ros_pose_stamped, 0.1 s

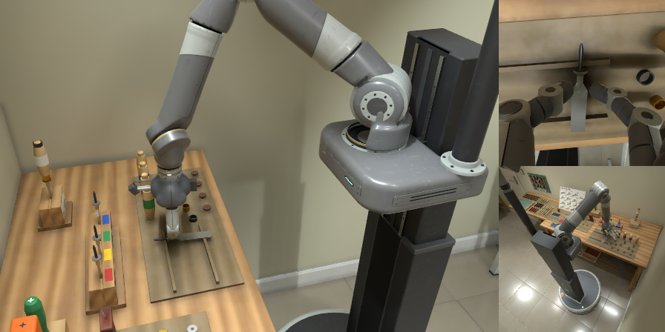R 520 -167 911, 3 -6 -100, -14 -99 5, 19, tips 0 -23 176, 30 125 157, 0 20 178, -30 122 160. Base. Camera 631 819 1721, -26 -80 -54, -95 31 1
pose: {position: {x: 0.5199, y: -0.1675, z: 0.9111}, orientation: {x: 0.997, y: -0.071, z: 0.017, w: 0.027}}
gripper: {position: 0.0194}
thumb: {thumb_x: 0.0000, thumb_y: -0.0226, thumb_z: 0.1756}
index: {index_x: 0.0303, index_y: 0.1246, index_z: 0.1571}
middle: {middle_x: 0.0000, middle_y: 0.0201, middle_z: 0.1782}
ring: {ring_x: -0.0303, ring_y: 0.1218, ring_z: 0.1596}
base: {forward: 0.0000, left: 0.0000, turn_left: 0.000}

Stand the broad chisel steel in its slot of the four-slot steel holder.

pose: {position: {x: 0.5204, y: -0.1673, z: 0.8938}, orientation: {x: 0.997, y: -0.071, z: 0.023, w: 0.027}}
gripper: {position: 0.0192}
thumb: {thumb_x: 0.0000, thumb_y: -0.0224, thumb_z: 0.1756}
index: {index_x: 0.0303, index_y: 0.1243, index_z: 0.1573}
middle: {middle_x: 0.0000, middle_y: 0.0203, middle_z: 0.1775}
ring: {ring_x: -0.0303, ring_y: 0.1259, ring_z: 0.1555}
